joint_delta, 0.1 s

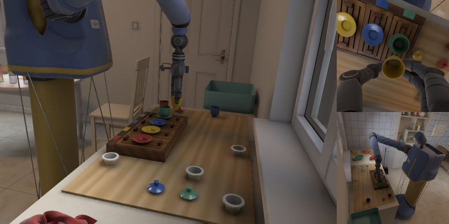R joints 105 34 -115 126 -69 0 78, 594 -126 162, 1 1 -100, -19 98 1, 46, tips 0 -35 176, 15 34 178, -15 33 178. Torso joints 757. Base. Camera 761 -1348 475, -16 94 -30, 98 18 4

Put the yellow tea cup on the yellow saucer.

R522556488535489507477486t500512497i500491498m500490498 B500500500
